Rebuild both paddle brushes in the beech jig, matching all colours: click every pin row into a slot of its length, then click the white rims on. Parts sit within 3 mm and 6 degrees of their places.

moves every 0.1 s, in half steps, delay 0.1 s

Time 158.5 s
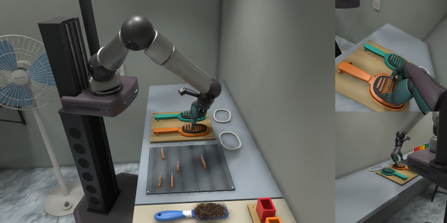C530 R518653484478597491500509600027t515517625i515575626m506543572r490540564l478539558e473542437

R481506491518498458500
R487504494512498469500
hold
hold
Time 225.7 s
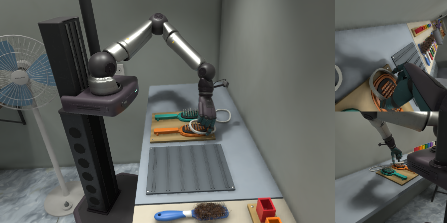C530 R530655481469593517528526408055t515499625i515594626m506544572r490540564l479539558e484558556

Ri501488501m500500497
Rm500500497r500500497l500500498
Rm500500497r500500497l500500498
hold
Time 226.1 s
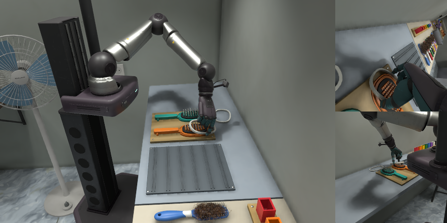C530 R530655481469593517528526408054t515499625i515593626m506544569r490540561l479540555e484558556

R498488500498504498500m500500497r500501497l500501498
R496472499497510494500
R492460501492518487500m500500497l500501498
R484456502486526482500
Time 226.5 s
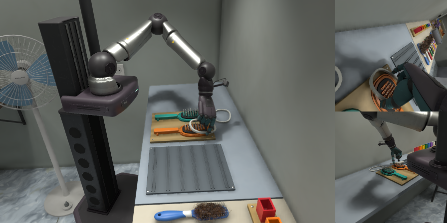C530 R530653481470594517526525407054t515499625i515593626m506544565r490541558l479540553e483557557

R471466504482532480500t501512501m500501498r500501499l500501499
R459478505481536477500
R455498504482532480500
R457512505484526484500r499501499e454546546
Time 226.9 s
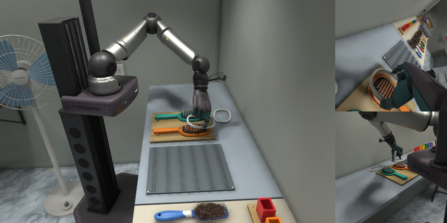C530 R527648482484598513512515402055t515499625i515593626m506545563r490542556l478541551e476558564

R469526502489518491500e474546531
R482534500495510495500e490538519
R492530499
hold
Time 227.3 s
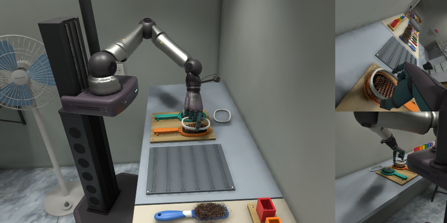C530 R522651482493599507501507400055t515499625i515593626m506545563r490543556l478541551e470565570

hold
hold
hold
R498504502
R497510506
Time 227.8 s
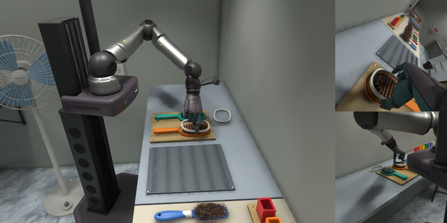C530 R521653482493600507500507400055t515499625i515593626m506545563r490543556l478541551e471567570

R495512507
R493510507
R493508505496500498500
R494506501493498493500
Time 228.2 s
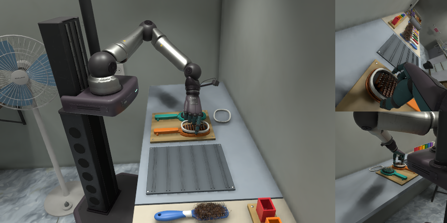C530 R521655483493600507500507400055t515499625i515593626m506545563r490543556l478541551e470567571

R494506501489498491500
R496506501489500489500
R498508502491500491500
R498510500
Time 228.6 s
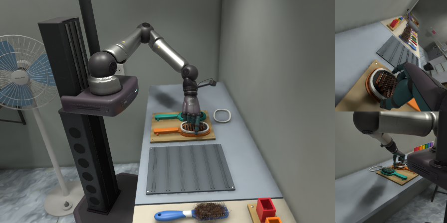C530 R521656484498600501501501400055t515499625i515594626m506545563r490543556l478541551e466571573

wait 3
R498500498t501506501i500494501
R498498500t499500500i500499500
R498496500t500498500i500502500
R498494498t500497500i500503500
